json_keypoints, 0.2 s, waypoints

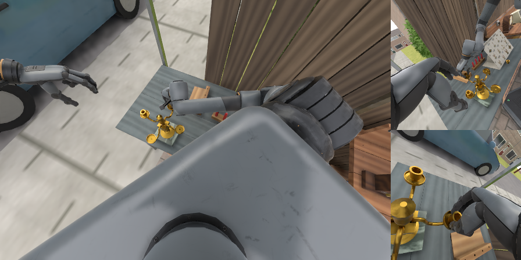R 500 -149 208, -4 2 -100, 100 2 -4, 18, tips 13 28 123, 25 61 124, 6 63 124, -14 42 57. L 553 129 447, -25 -19 -95, 0 98 -20, 67, tips 17 -5 124, 27 -88 125, 6 -88 125, -13 -41 67. Base. Head -35 69. Camera 95 -32 832, 30 -21 -93, -58 -82 0
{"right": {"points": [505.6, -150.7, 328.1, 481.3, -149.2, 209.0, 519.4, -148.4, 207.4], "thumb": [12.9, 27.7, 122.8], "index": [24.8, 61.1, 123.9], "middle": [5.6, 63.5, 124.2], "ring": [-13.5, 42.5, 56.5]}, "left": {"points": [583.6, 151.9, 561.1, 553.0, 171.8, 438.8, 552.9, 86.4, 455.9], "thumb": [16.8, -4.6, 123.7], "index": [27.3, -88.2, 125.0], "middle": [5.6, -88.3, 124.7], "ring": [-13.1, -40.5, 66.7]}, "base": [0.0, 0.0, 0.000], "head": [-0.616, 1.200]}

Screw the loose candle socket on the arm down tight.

{"right": {"points": [506.6, -151.4, 326.9, 489.6, -150.2, 207.6, 512.8, -149.2, 206.6], "thumb": [24.8, 55.7, 112.3], "index": [23.8, 50.7, 119.9], "middle": [5.6, 50.6, 118.6], "ring": [-13.4, 42.2, 56.3]}, "left": {"points": [584.1, 151.2, 560.9, 553.5, 171.3, 438.6, 553.4, 85.6, 455.7], "thumb": [17.1, -4.6, 123.8], "index": [27.0, -88.4, 125.0], "middle": [5.6, -88.1, 124.7], "ring": [-13.2, -40.5, 66.8]}}
